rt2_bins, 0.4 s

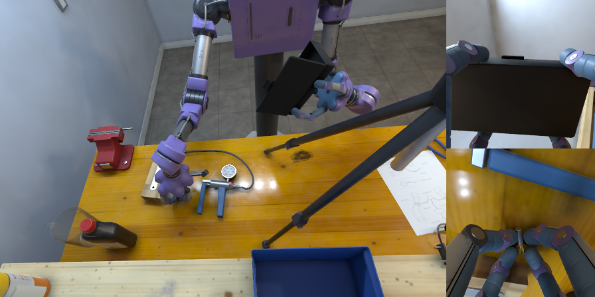R 687 -447 21, 4 -19 -98, 78 -60 15, 21, tips 0 -19 178, 20 0 179, 0 22 179, -20 0 179. L 511 21 352, 9 -86 51, -68 -43 -60, 142, tips 0 83 180, 78 10 180, -4 -79 180, -81 -8 179. Camera 1064 -162 895, -54 -9 -84, 4 99 -14

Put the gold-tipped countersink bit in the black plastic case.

0 128 129 129 131 129 129 233 128 132 128 123 128 128 128 131 128 127 128 128 128 128 128 128 128 128 88 128 128 128 128 128 128 128 128 128 128 128 128
